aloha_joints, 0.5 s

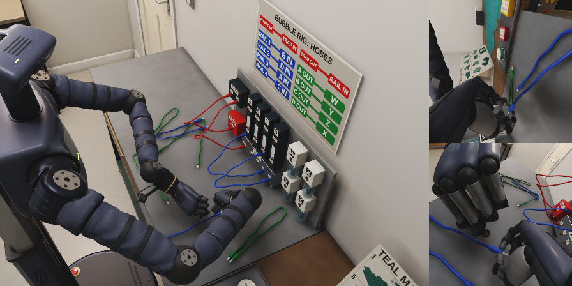R joints 56 43 -71 76 106 -69 -67, 508 -190 54, -15 0 -99, 0 100 0, 0, tips 18 36 106, 19 56 108, 7 45 63, -10 43 56, -22 42 51. L joints 61 5 -100 101 5 -57 13, 456 -173 103, 73 0 -68, 0 100 0, 11, tips 15 -28 124, 15 -66 125, 6 -43 74, -10 -40 66, -22 -39 60. Torso joints 791. Base. Camera 170 -858 1157, 30 64 -71, 90 -43 0
[1.071, 0.095, -1.749, 1.764, 0.087, -0.995, 0.232, 0.12, 0.015, -0.028, 0.124, 0.015, -0.066, 0.125, 0.006, -0.043, 0.074, -0.010, -0.040, 0.066, -0.022, -0.039, 0.060, 0.972, 0.749, -1.245, 1.326, 1.846, -1.202, -1.166, 0.00, 0.018, 0.036, 0.106, 0.019, 0.056, 0.108, 0.007, 0.045, 0.063, -0.010, 0.043, 0.056, -0.022, 0.042, 0.051, 0.791, 0.000, 0.000, 0.000]

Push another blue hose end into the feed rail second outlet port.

[1.007, 0.038, -1.769, 1.605, -0.073, -0.925, 0.260, 0.12, 0.015, -0.028, 0.124, 0.015, -0.066, 0.125, 0.006, -0.043, 0.074, -0.010, -0.040, 0.066, -0.021, -0.039, 0.060, 0.972, 0.749, -1.246, 1.327, 1.845, -1.202, -1.164, 0.00, 0.020, 0.051, 0.098, 0.022, 0.042, 0.099, 0.007, 0.045, 0.063, -0.011, 0.042, 0.056, -0.021, 0.042, 0.051, 0.791, 0.000, 0.000, 0.000]
